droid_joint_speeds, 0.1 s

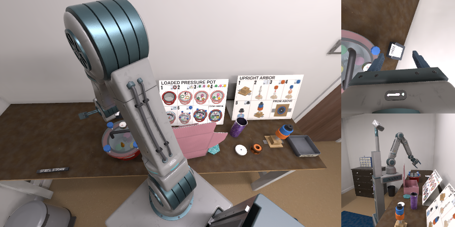R joints 6 16 2 137 2 -19 93, 565 -30 262, 71 -4 -70, 69 -13 71, 80. Torso joints 591. Base. Head -47 50. Camera -7 94 820, 43 -47 -77, -73 -68 1

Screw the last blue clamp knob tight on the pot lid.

done
